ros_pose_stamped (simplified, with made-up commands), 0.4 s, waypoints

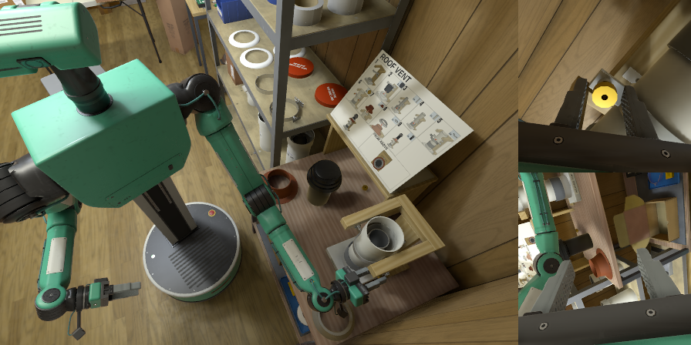R 287 -220 922, 38 81 -44, -22 -38 -90, 68. L 759 394 912, 34 94 0, -83 30 -47, 38. Base. Camera 665 -17 1813, -43 35 -83, 65 76 -1
right_pose: {position: {x: 0.2865, y: -0.2199, z: 0.9220}, orientation: {x: -0.824, y: 0.199, z: -0.107, w: 0.520}}
right_gripper: {position: 0.0683}
left_pose: {position: {x: 0.7589, y: 0.3943, z: 0.9116}, orientation: {x: -0.533, y: 0.467, z: 0.253, w: 0.659}}
left_gripper: {position: 0.0383}
base: {forward: 0.0000, left: 0.0000, turn_left: 0.000}

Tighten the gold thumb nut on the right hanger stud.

right_pose: {position: {x: 0.2866, y: -0.2196, z: 0.9219}, orientation: {x: -0.824, y: 0.199, z: -0.107, w: 0.520}}
left_pose: {position: {x: 0.7584, y: 0.3941, z: 0.9117}, orientation: {x: -0.681, y: 0.196, z: -0.053, w: 0.703}}
